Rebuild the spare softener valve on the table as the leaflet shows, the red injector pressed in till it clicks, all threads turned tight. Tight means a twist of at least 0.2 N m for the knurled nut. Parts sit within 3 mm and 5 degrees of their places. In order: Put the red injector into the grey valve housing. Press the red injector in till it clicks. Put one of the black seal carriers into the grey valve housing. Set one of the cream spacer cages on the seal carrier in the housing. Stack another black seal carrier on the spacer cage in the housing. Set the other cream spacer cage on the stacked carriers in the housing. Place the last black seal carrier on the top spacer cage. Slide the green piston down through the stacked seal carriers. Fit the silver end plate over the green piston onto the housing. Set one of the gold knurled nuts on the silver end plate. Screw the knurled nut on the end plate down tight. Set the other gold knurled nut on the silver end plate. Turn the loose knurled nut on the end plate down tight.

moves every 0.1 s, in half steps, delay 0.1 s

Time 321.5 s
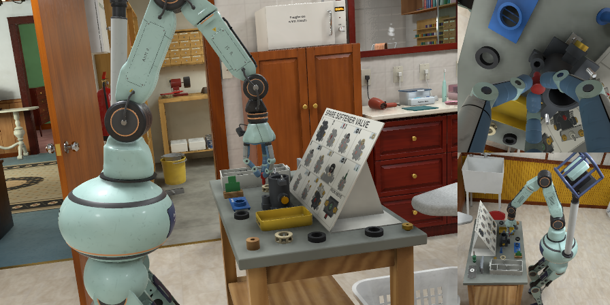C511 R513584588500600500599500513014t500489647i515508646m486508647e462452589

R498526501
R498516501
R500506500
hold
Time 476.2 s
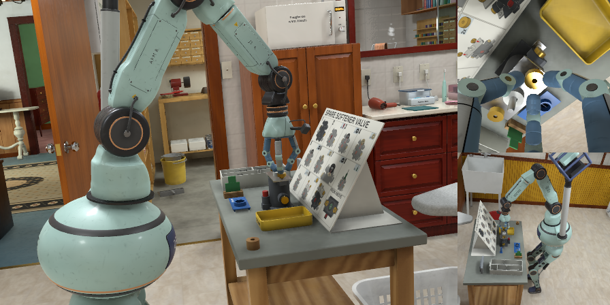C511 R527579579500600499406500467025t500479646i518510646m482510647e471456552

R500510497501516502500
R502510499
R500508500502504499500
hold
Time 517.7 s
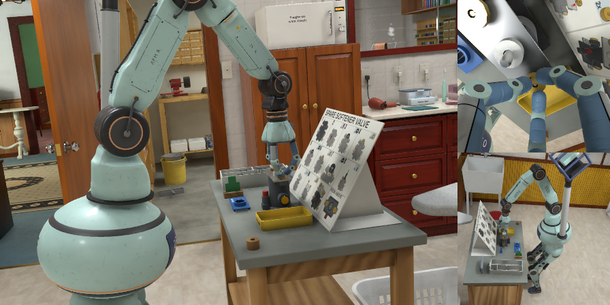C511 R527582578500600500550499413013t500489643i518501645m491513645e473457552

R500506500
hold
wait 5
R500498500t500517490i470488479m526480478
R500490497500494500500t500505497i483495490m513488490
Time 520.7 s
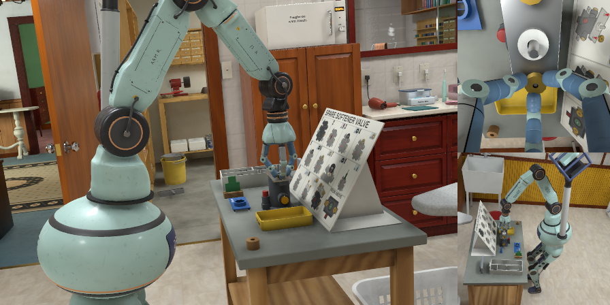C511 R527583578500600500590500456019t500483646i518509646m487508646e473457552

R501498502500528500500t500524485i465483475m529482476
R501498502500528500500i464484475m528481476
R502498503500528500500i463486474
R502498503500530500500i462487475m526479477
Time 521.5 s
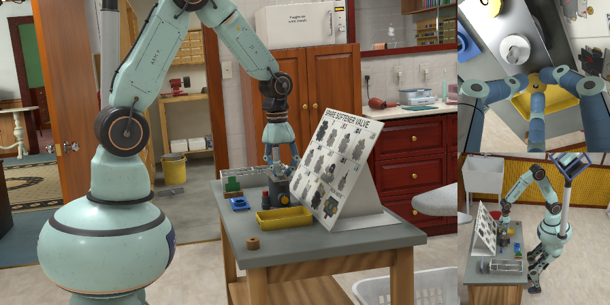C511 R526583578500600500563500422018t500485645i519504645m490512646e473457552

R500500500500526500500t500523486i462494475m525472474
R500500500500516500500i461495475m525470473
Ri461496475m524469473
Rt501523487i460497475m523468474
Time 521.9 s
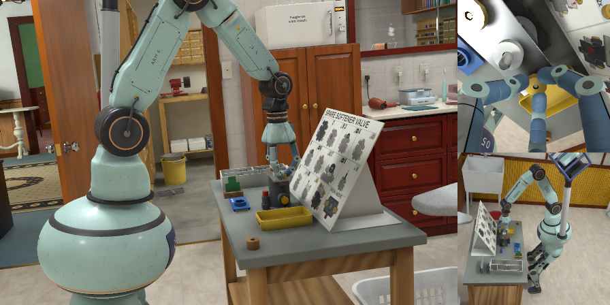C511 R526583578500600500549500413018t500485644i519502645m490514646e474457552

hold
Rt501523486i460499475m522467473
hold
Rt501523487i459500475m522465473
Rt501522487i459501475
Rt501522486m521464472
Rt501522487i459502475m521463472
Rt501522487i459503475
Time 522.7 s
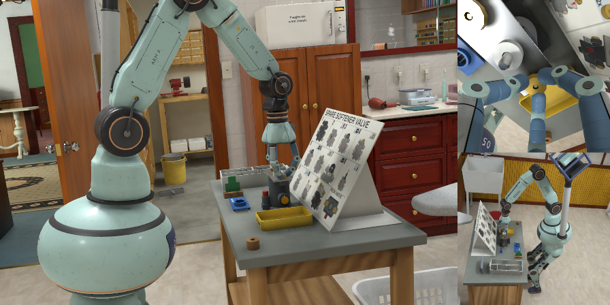C511 R527583578499600500549500413018t500485644i518503645m489513646e474457552

Rt502522487i459503475m521463472
R499500498t501517491i466501482m519470479
R499492496t500506497i488499495m508491495
R498486494500496500500t500499500i501500500m500501500
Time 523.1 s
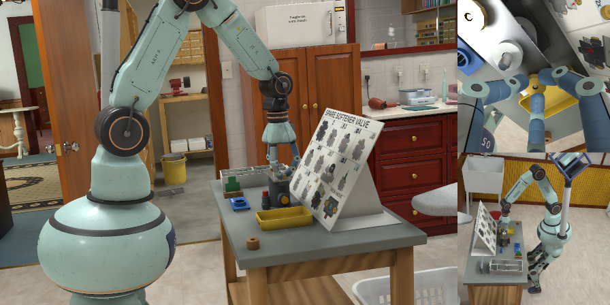C511 R527583578499600500549500413018t500485645i518504645m488512646e474457552

R498490494500462500500t500496500i504502501m498503500
R499498498500424500500t500492501i507501500m494506501
R501498502500406500500t500495501i505502500m494504501
R501500502500410500500t500496502i502504501m493501501
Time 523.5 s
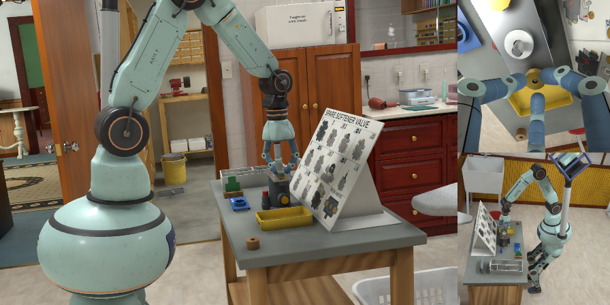C511 R526581577500600500578500438024t500481644i521505645m486514646e472456551

R500508500500442500500t500496502i500505502m494499501
R500514500i500505501
R500510500m497499500
Rt500498500i500502500
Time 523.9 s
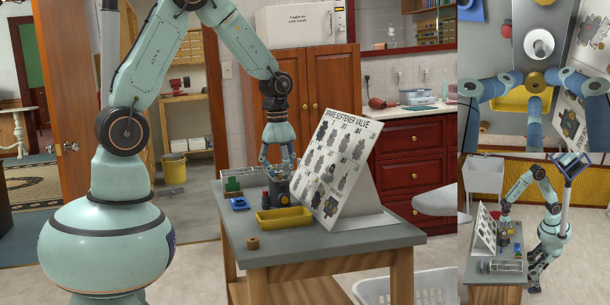C511 R527583578500600499595500468031t500477646i521511646m480513647e473457552

Rm499499500
hold
Rt500504500i496498500m504497500
hold
R498500501502498499500t500504500i496498500m504497500
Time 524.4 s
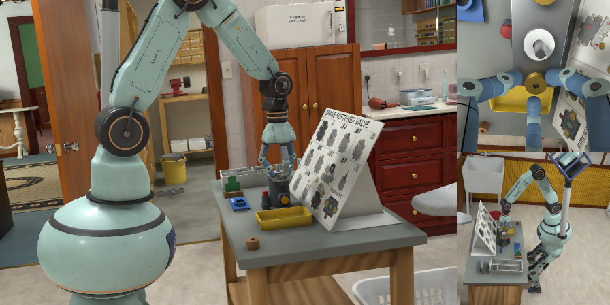C511 R527583578500600499595500468030t500477646i520511647m480511647e473457552

Rt500504500i500501500m504497500
Rt500504500m504497500
Rt500504501m505498500
R500500500500502500500t500504501i500499500m501500500
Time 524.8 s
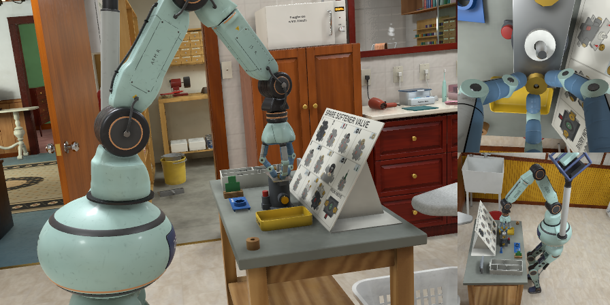C511 R526583578500600500595500469023t500483646i520512647m484509647e473457552

R500500500500512500500t500501500m502499499
R500502500500524500500t500510494i486491493m514492492
R501502502500528500500t500518489i475486485m524486484
R501500502500528500500t500519489i474486484m525485483
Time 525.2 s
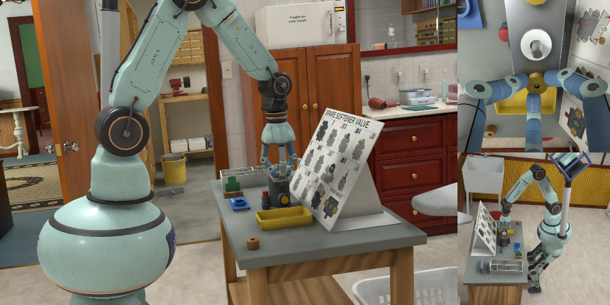C511 R526583578500600500591500458019t500485646i519510646m487508646e473457552

R501498502500528500500t500519489i473487483m525485482
R501498502500528500500t500522487i469486480m526483479
R502498503500528500500t500524485i465486477m528481477
R502498503500528500500t500525484i463486475m528479475
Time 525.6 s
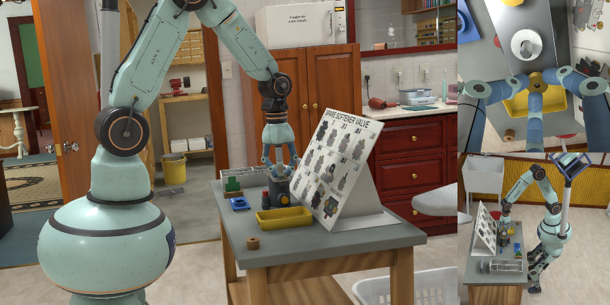C511 R526583577500600500580500440017t500486646i521507646m490509645e473457552

R502498503500528500500i462487475
R504498505500530500500i462489475m526478476
R504498505500530500500i460491475m525477476
R506498505502530499500i459492475m524475476
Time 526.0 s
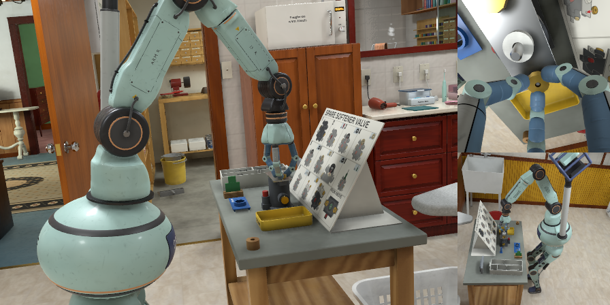C511 R526583577499600500566500425018t500486645i523505646m492511645e473457552

R506498505500530497500
R507498502499530498500t501525484i458494475m522472476
R503498500t501525484i460496475m524470474
R502498499500508500500t501525484i460498476m524469474
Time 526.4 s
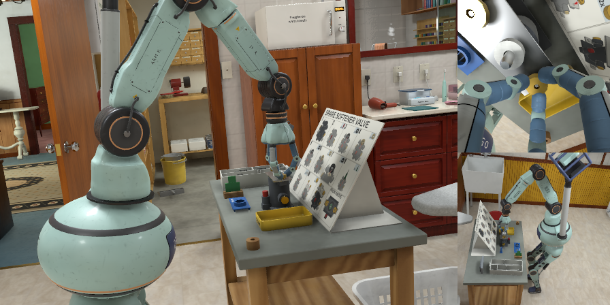C511 R526583578500600500549500413018t500486645i520503645m490513646e473457552

Rt501525484i460499476m524467473
Rt501525484i460500476
Rt501525484i460501476m523466473
Rt501525484m523465473
Rt502525484i459502476m523465472
Rt502525484i459503476m522464472
Rt502525484i459504476m522463472
Rt502525484i459505476
Rt502525484m522462471
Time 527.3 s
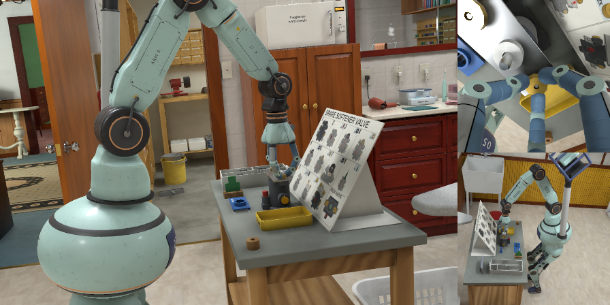C511 R526583578500600500549500413018t500486645i519504645m489512646e473457552

Rt502525484
Rt502519489i466503483m520469478
Rt501507497i488500496m509490495
Rt500499500i501500500m499500500
Rt500497500i503502500m497501500
Rt500496500i503504500m495502500
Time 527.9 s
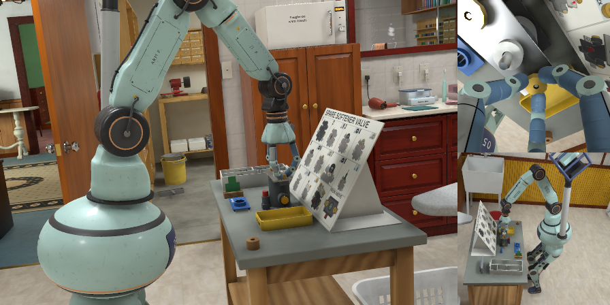C511 R526583578500600500549500413020t500484646i521503646m489514646e473457552

Rt500484500i512511500m483506500
Rt500483500i513513500m484504500
Rt500489500i506510500m488502500
Ri499505500
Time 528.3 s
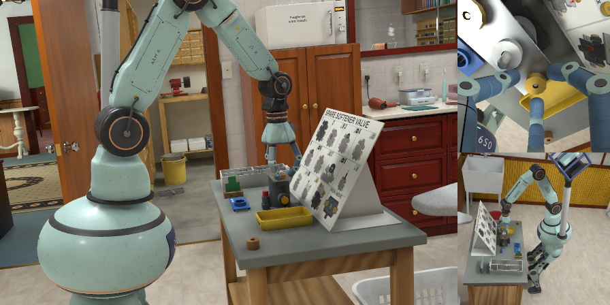C511 R526583578500600500548500412045t500470646i530512646m477517646e473457552

Rt500498501i496501501m499499500
hold
R501490502t500497501m500499500
R501480502t500497501
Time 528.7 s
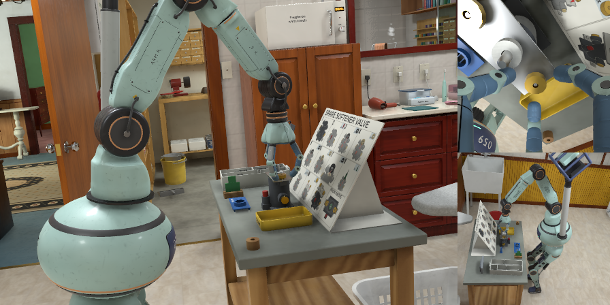C511 R526583578500600500548500412049t500469646i529517647m472517646e473457552

R498470501
R497460500
R492444499t500501500
R482430499
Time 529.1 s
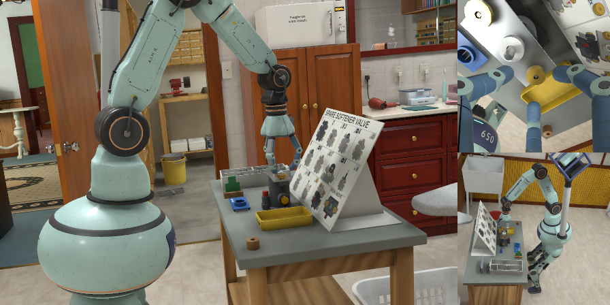C511 R526576578500600500548500412051t500466647i529516647m472517646e469455550

R470420497
R464418495
R464424495
R470438497
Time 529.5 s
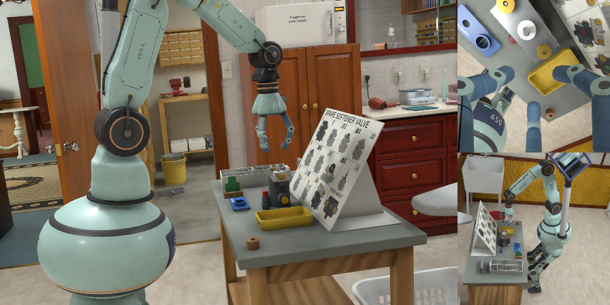C511 R520560577500600500548500412050t500467647i529516647m472517646e456448545

R480456497
R486470498
R493486500
hold
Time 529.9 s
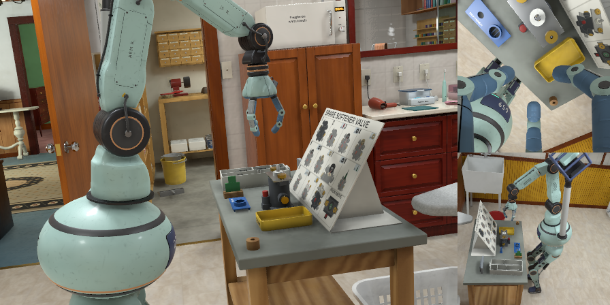C511 R515549577500600500548500412050t500467647i529516647m472517646e448445541

hold
hold
hold
hold
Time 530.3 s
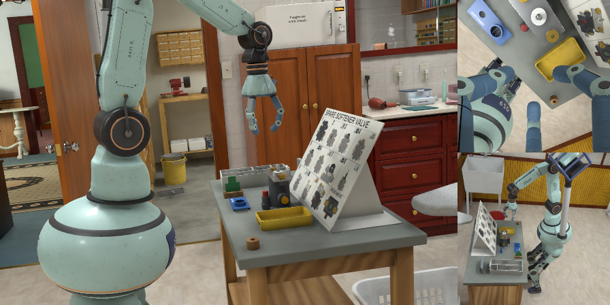C511 R515549577500600500548500412050t500467647i529516647m472517646e447445541

hold
hold
hold
hold
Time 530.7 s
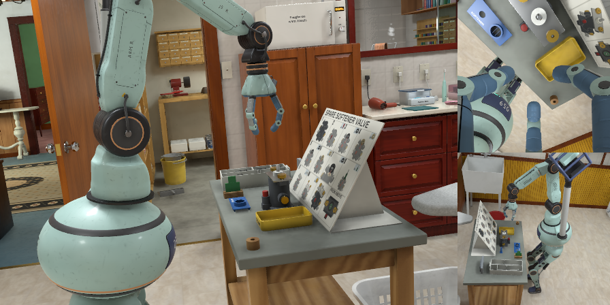C511 R515549577500600500548500412050t500467647i529516647m472517646e447445541

hold
hold
hold
hold
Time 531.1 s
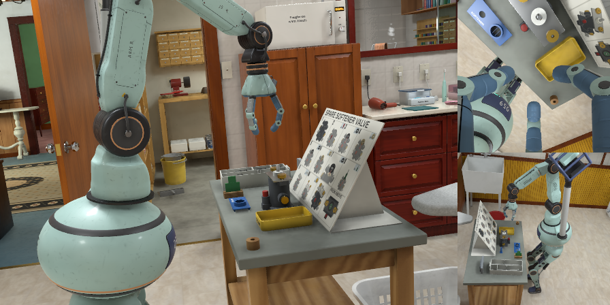C511 R515549577500600500548500412050t500467647i529516647m472517646e447445541

done
